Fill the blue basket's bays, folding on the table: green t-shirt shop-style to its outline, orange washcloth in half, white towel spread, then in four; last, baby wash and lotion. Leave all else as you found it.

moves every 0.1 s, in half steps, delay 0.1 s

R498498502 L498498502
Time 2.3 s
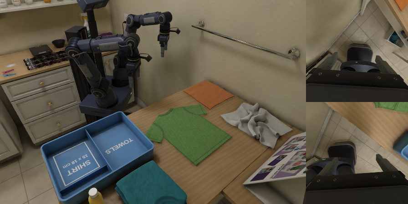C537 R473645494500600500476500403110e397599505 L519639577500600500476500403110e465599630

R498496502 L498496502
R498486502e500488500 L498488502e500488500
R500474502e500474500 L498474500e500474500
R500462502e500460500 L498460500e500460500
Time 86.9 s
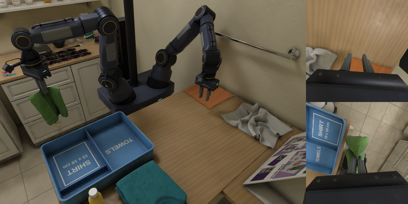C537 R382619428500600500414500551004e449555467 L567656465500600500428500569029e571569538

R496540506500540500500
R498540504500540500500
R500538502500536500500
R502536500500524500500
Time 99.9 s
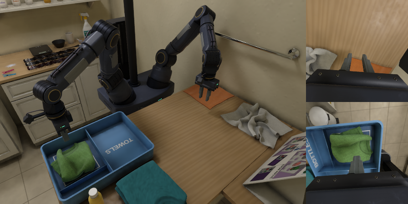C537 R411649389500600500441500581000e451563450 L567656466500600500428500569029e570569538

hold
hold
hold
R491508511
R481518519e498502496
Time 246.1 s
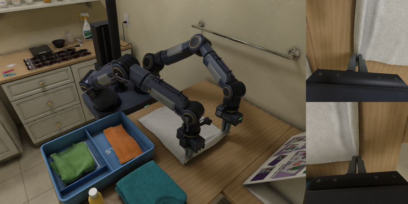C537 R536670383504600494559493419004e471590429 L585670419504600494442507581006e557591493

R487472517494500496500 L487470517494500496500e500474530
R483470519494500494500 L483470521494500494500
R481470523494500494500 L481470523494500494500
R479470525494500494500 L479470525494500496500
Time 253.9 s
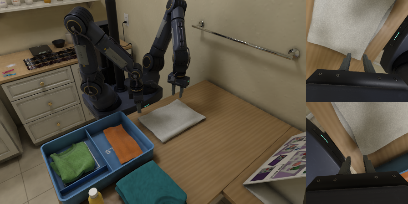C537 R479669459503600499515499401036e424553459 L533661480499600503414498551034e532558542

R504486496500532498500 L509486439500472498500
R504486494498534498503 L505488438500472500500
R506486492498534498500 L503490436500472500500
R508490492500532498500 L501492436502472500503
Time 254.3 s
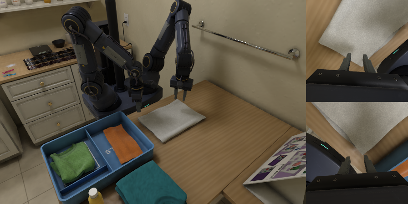C537 R480666458504600498491498400039e422553460 L536659467499600503406498533034e536560532

R510492491500532498500 L496494434502472498500
R507494490500532498503 L492496434502472500505
R507496490500532498500 L491498436500472500500
R509498489500532498500 L486498435500472500500
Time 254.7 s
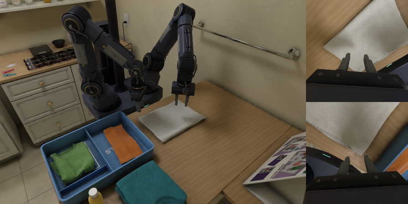C537 R482664456505600497468498405042e422553461 L535658453499600505401498513039e539563520

R510498491498532498500 L482500435500472498500
R508500492498532498503 L479502437502472498500
R508500492500534498500 L475504441502470500500e497522444
R508500492500534496500 L473506445500472500504
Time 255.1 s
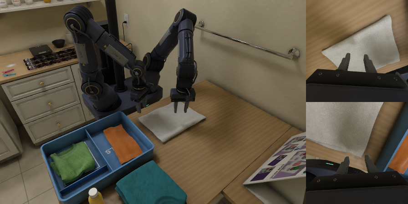C537 R484664454505600495447498415045e424553462 L532658440498600506400499493039e539567508

R508500494500532496500 L471506449500472500500
R506500494500532498503 L465506452500472498505
R506500494500532498500 L464508456502472500500
R504500496500530498500e513498515 L464510462502472500500
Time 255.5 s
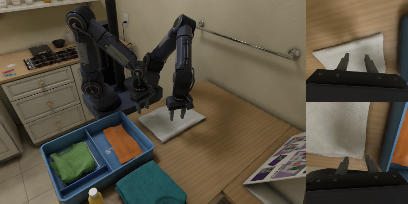C537 R486665452506600494429500430048e426553464 L526659429497600506404499472044e536571497

R504500498500520498500 L464512468500472500500
L462512472500472500503
L463512476500472500500
R498500502 L465510482502474500500
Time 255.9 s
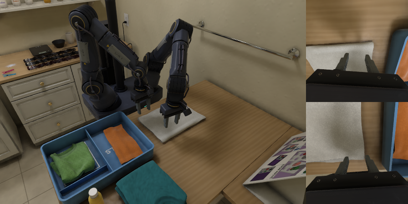C537 R487665451506600493419501441048e428552466 L519662422496600507412499453047e532573489

L467512488500482500500
L473512491500490500500
L484508497
L494502500
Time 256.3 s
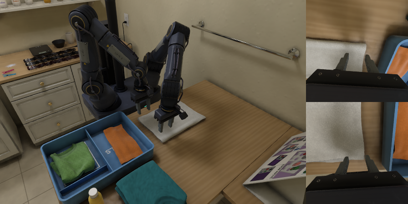C537 R487665451506600493419501441048e428552466 L512665418495600507419500441047e528575484

hold
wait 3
L500496502
hold
hold
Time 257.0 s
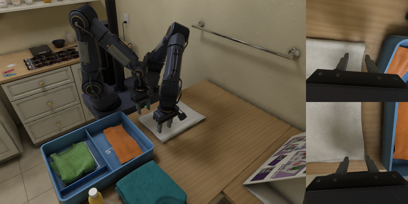C537 R487665451506600493419501441048e428552466 L511665418495600507419500441047e528575485

hold
R498518504 L498518502
R498536504 L496536502
R498544504 L498544502
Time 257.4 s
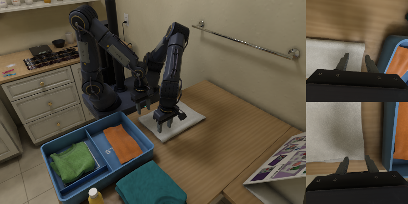C537 R487667451506600493419501441048e431553466 L511667418495600507419500441047e528576483

R498540504 L498540502
R498534504 L498536502
R498530504 L498532502
R498524502 L498526502
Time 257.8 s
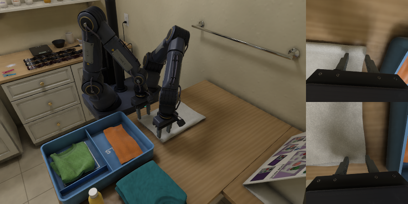C537 R487675452505600493419501441048e437554466 L511675418495600507419500441047e528578481

R498520502 L500518502
R500514502 L500512502
R500510502 L500508502
hold
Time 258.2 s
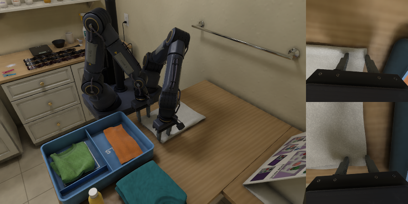C537 R487679452506600493419501441048e442555466 L511679418495600507419500441047e528580480

hold
R500502502500500500493 L500504502500500500494
hold
hold
R498502500498500500504 L498504500
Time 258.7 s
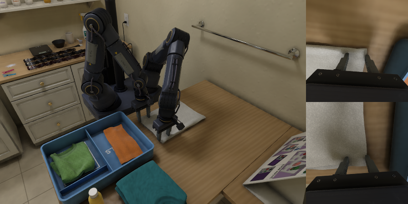C537 R487679452506600493419501441048e442555466 L511679418495600507419500441041e528580480

hold
hold
hold
R498502502500500502493 L498502502500500500494
hold
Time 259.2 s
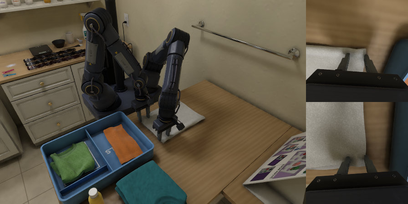C537 R487679452506600493419500441042e442555466 L511679418495600507419500441041e528580479

R498502502500500500500
hold
hold
hold
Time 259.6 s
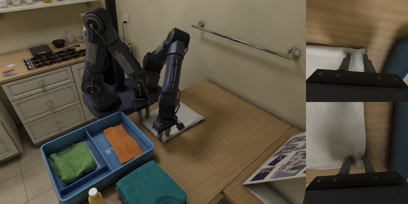C537 R487679452506600493419501441035e442555466 L511679418495600507419500441036e528580479

R498504500500500502494 L498504500498500500493
hold
R498502500500500500500 L498502500500500500500
hold
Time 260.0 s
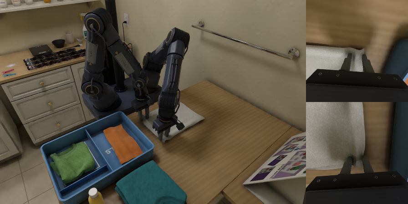C537 R487679452505600493419500441030e442555466 L511679418495600507419500441029e528580479

R498502500500500500494 L498504502500500500493
hold
L500504502
hold
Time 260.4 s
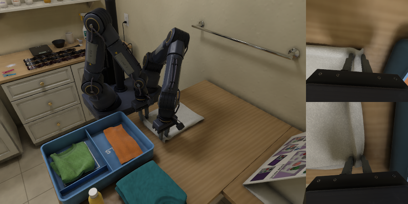C537 R487679452506600493419501441024e442555466 L511679418495600507419500441023e528580480

R498504502500500500493 L500504502500500500494
hold
hold
R496502500
R496502500500502502493 L498504502500500500493
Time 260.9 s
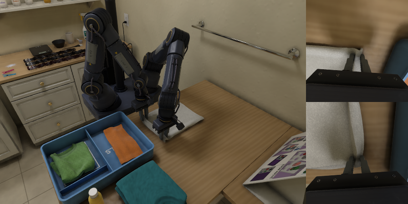C537 R487679452506600493419501441018e442555466 L511679418495600507419500441018e528580480

hold
R498504502
hold
R498504502500500500494 L498504500500500502493
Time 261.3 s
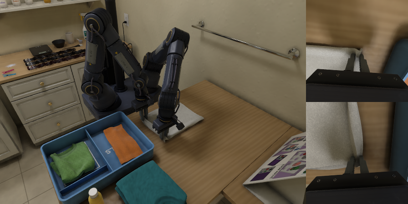C537 R487679452505600493419500441013e442555466 L511679418495600507419500441013e528580480

hold
L500504502500500500500
hold
R496504500500500500495 L500504502500500500495
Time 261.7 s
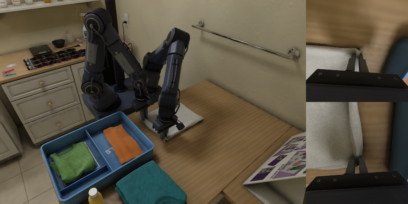C537 R487679452506600493419501441010e442555466 L511679418495600507419500441009e528580480

hold
R496500502 L500500502
R498492502 L502494502
R500484504 L504484504
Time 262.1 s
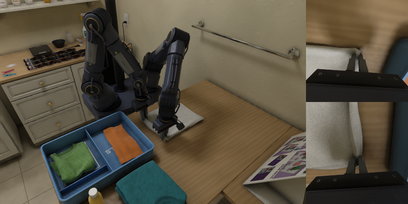C537 R487679452506600493419501441009e441555466 L511679418495600507419500441008e528580480

R506476508 L508476508
R511470511 L511468511
R515466515 L515466513
R513472513 L513470511
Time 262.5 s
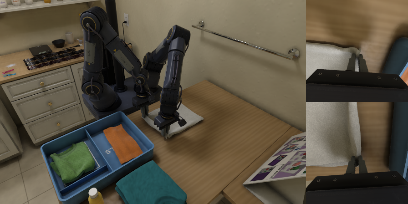C537 R489674453506600493419501441009e438554467 L513674420495600507419500441008e529578482

R506486508
L502496502
hold
hold
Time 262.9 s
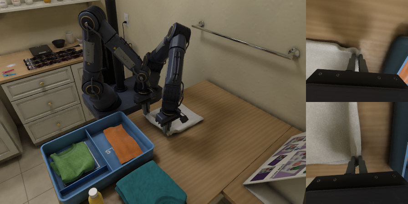C537 R490671454506600493419501441009e436554467 L514671421495600507419500441008e529576485

hold
R504492506498500502500 L504492506498500502500
R509484510496500504500 L511484509496500504500
R513480511494500506500 L515480511494500504500
R513480511494500508500 L515480511494500506500
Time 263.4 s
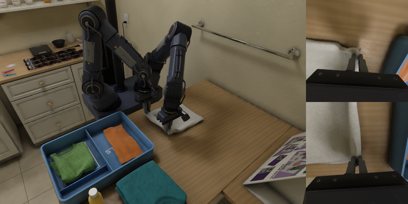C537 R491669455504600492419498441009e436554468 L516670422493600505419497441008e531575487

R515480513494500508500 L515480513494500506500
R519480515494502508500 L519480515494500508500e528494531
R521480517494502508500 L521480515494500508500
R523480519494500508500 L523478517494498508500
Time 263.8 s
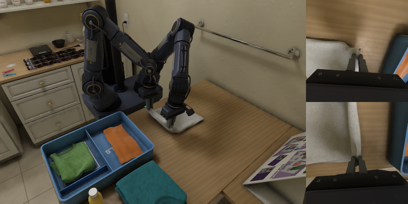C537 R495665458498599488419491442009e438554472 L519666424488599502420491441008e534573492

R521480519494500508500 L523476517492498508500
R523478521492500508500 L523476519492500508500
R525478521493500510500 L525478519493500510500
R525476521493500510500 L525478521493500510500
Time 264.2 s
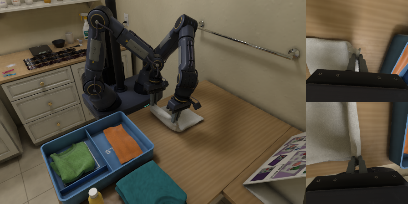C537 R501661462491598482420483442009e444555477 L525661428481598496421482442008e540570502

R527480523493502510500 L529480522493498510500
R527484525493502510500 L529482522493500510500
R529490524493500510500 L529488522493500510500
R531494522493500510500 L531494524493500510500
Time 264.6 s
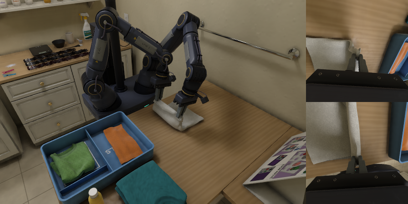C537 R506657466485596478421475444009e449557481 L531657432474596492422474442008e543569508

R531500524493500510500 L531500524493498510500
R531508524493500510500 L531506524493498510500
R527516525491500511500 L529514522493500510500
R525520521491502511500 L527520521491500511500
